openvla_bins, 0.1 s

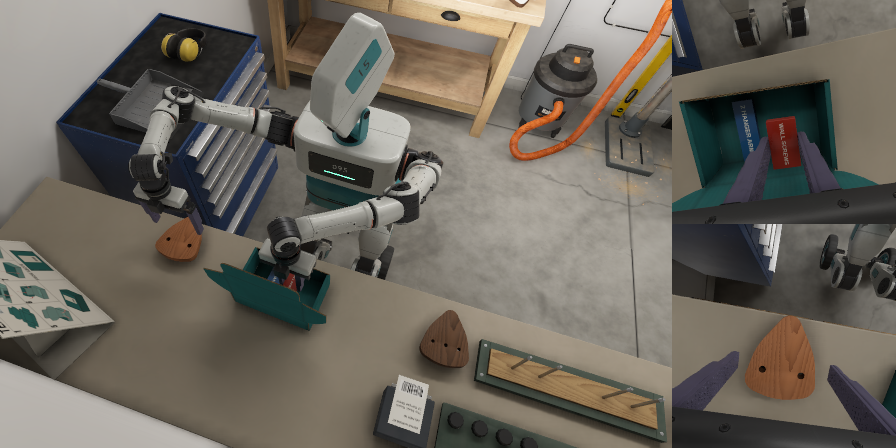R -461 -2 1217, -3 52 86, 96 25 -12, 128. L -119 157 1116, -3 52 85, 93 32 -17, 39. Base. Camera 1151, 3 -52 -85

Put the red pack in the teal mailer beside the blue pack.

128 128 128 128 128 128 254 128 135 139 128 128 128 70 128 128 128
